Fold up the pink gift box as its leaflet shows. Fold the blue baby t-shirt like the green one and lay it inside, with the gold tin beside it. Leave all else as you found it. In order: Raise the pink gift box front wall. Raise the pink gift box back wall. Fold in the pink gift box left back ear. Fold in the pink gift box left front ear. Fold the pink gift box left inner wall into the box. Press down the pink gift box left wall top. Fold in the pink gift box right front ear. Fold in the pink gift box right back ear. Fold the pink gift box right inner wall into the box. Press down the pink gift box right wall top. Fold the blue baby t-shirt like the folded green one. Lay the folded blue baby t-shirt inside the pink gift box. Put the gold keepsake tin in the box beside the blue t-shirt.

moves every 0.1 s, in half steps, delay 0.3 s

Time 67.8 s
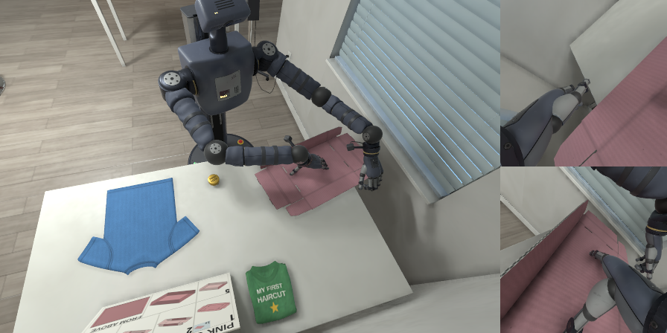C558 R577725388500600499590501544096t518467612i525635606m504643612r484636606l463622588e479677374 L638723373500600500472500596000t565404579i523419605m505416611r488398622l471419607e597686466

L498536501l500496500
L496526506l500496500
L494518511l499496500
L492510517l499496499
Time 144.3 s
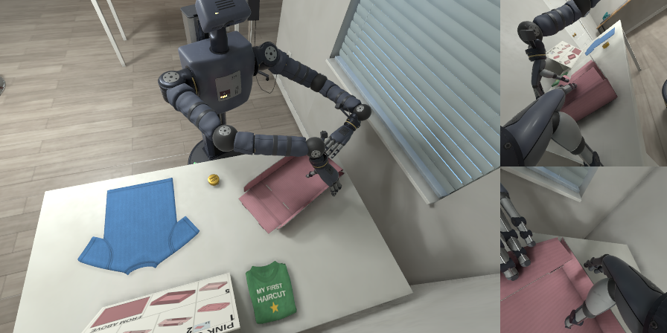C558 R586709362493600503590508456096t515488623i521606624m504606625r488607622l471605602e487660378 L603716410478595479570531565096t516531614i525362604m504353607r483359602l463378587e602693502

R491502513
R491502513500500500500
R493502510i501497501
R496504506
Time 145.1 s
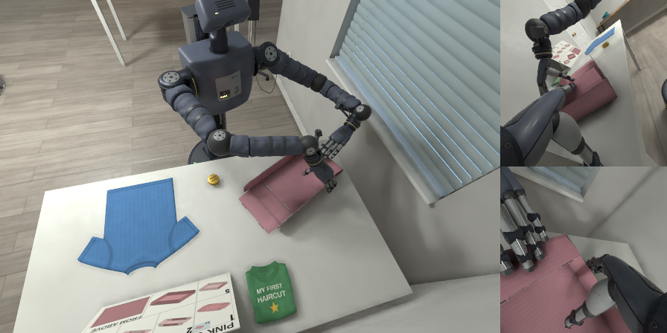C558 R583711366495600503590506456096t515488623i521607623m504606625r488607622l471605602e483662374 L603716409478595479570530565096t516531614i525362604m504353607r483359602l463378587e602693502

hold
Ri501496501 L503504501
Ri501494502
Ri501492503
Ri501491503
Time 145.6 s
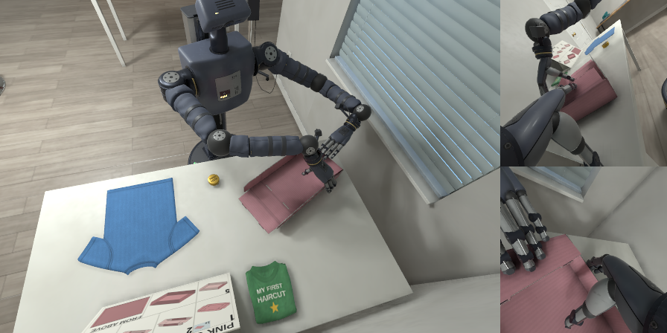C558 R583711366495600503590506456096t515488623i521606624m504606625r488607622l471605602e483662374 L603716409478595479570530565096t516531614i525362604m504353607r483359602l463378587e602693502

R500502500
hold
Ri500494501
Ri500494501
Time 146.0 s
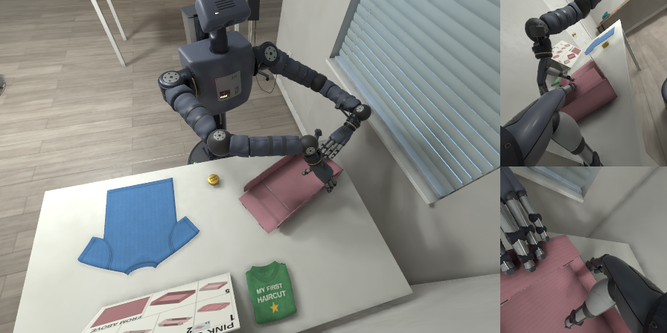C558 R583711366495600503590506456096t515488623i521602625m504606625r488607622l471605602e483662374 L603716410478595479570530565096t516531614i525362604m504353607r483359602l463378587e602693502

hold
Ri500494501
Ri500493502
hold
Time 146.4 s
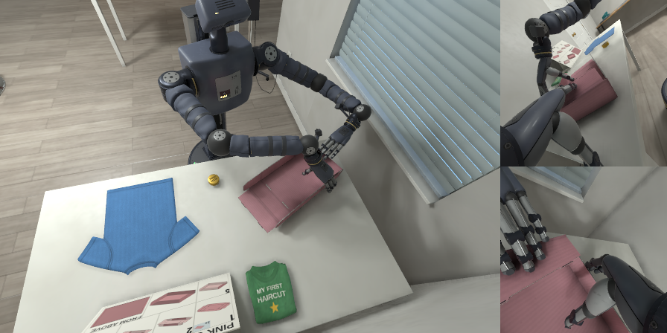C558 R583711366495600503590506456096t515488623i521599626m504606625r488607622l471605602e483662374 L603716410478595479570530565096t516531614i525362604m504353607r483359602l463378587e602693502

hold
Ri500495501
Ri500497500
hold
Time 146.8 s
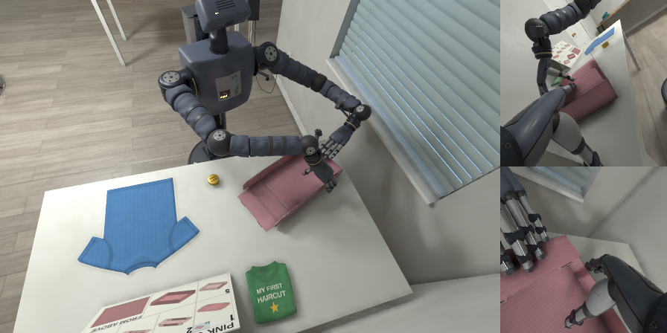C558 R583711366494600503590506456096t515488623i521597626m504606625r488607622l471605602e483662374 L603716410478595479570530565096t516531614i525362604m505354608r483358602l463378587e602693502

Ri500498500
Ri500497501
Ri500496501
Ri500496501
Ri500498500
hold
hold
Ri500496501
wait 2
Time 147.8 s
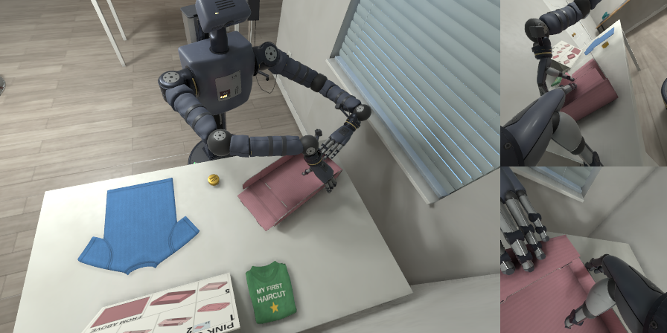C558 R583711366494600503590507456096t515488623i521597626m504606625r488607622l471605602e483662374 L603716410478595479570530565096t516531614i525362604m505354608r483358602l463378587e602693502

hold
Ri500497501
hold
Ri500498500
hold
Ri500498500
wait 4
Ri501497501
hold
hold
Ri500496501
hold
Ri500497500
hold
hold
Ri500498501
hold
hold
hold
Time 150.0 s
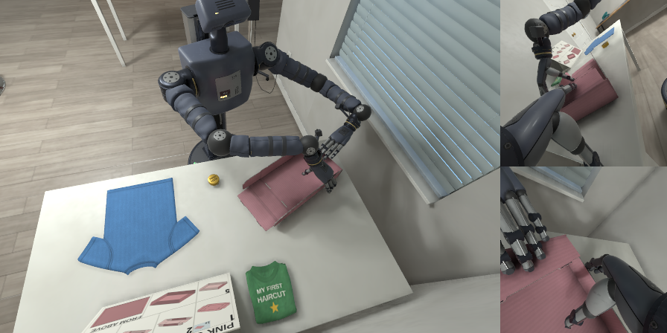C558 R583711366494600503590507456096t515488623i521597626m504606625r488607622l471605602e483662374 L603716410478595479570530565096t516531614i525362604m505354608r483358601l463378587e602693502

hold
Lr500498498
Ri501498500
hold
Lr500501500
Ri500497501 Lr500501501
Lr500502502
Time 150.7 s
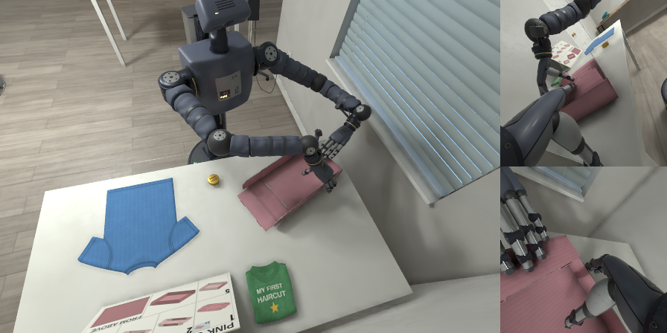C558 R583711366494600503590507456096t515488623i521597626m504606625r488607622l471605602e483662374 L603716410478595479570530565096t516531614i525362604m505354608r483357600l463378587e602693502

Lr500504504
R501500497i500498500 Lr500504503
R503500496
R506496493i500499500
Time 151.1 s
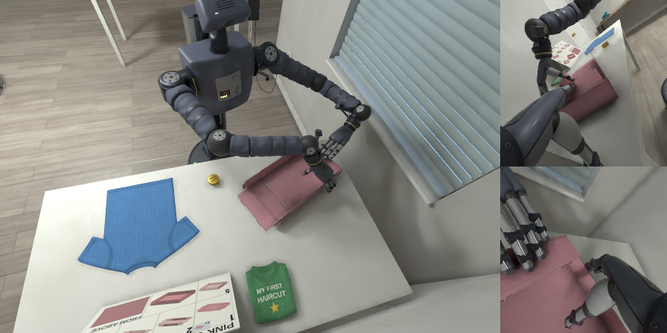C558 R583711366494600503590507456096t515488623i521597626m504606625r488607622l471605602e483662374 L603716410478595479570530565096t516531614i525362604m505354608r483358601l463378587e602693502

R504490489
R502480486
R499472487
R495464489i500505499
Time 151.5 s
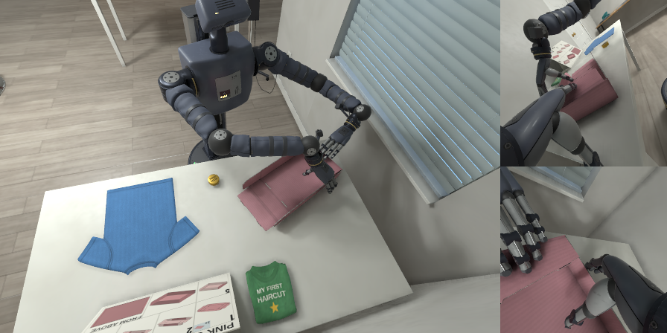C558 R584710365494600503590507456096t515488623i521596626m504606625r488607622l471605602e484662375 L603716410478595479570530565096t516531614i525362604m505354608r483362604l463378587e602693502

R487460491i500509498e489472490 Le500500500
R476456491i500509498
R470458492
R472466493
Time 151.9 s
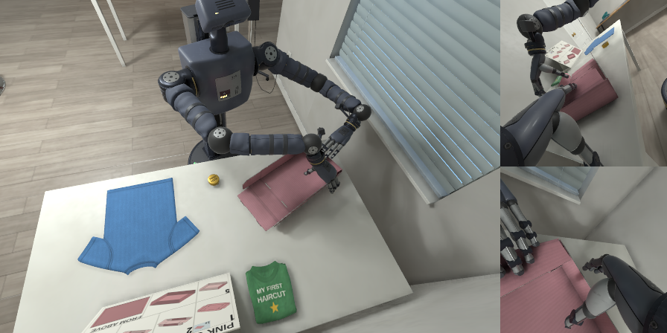C558 R583704363494600503590507457096t515488623i521599626m504606625r488607622l471605602e484659375 L603716410478595479570530565096t516531614i525362604m505354608r483362604l463378587e602693502

R481478493
R492490497
hold
hold
